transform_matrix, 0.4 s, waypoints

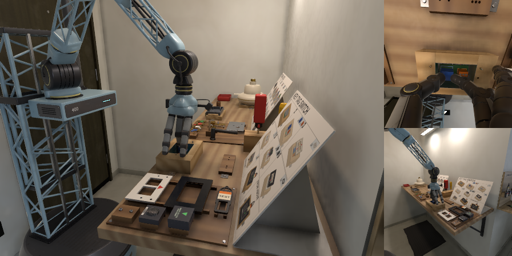R 705 -76 65, -3 -1 -100, 13 -99 0, 11, tips 0 -18 176, 30 106 171, 0 16 178, -30 106 171. Base. Camera 1051 -843 384, -36 88 -30, 93 37 -1
matrix: 0.992 0.125 -0.031 0.705 0.125 -0.992 -0.006 -0.076 -0.031 0.002 -1.000 0.065; gripper: 0.011; thumb: 0.000 -0.018 0.176; index: 0.030 0.106 0.171; middle: 0.000 0.016 0.178; ring: -0.030 0.106 0.171
base: 0.000 0.000 0.000

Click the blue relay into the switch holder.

matrix: 0.992 0.122 -0.025 0.705 0.122 -0.993 -0.002 -0.076 -0.025 -0.001 -1.000 0.055; gripper: 0.000; thumb: 0.000 -0.016 0.175; index: 0.030 0.111 0.168; middle: 0.000 0.012 0.176; ring: -0.030 0.111 0.168
base: -0.001 0.000 0.000
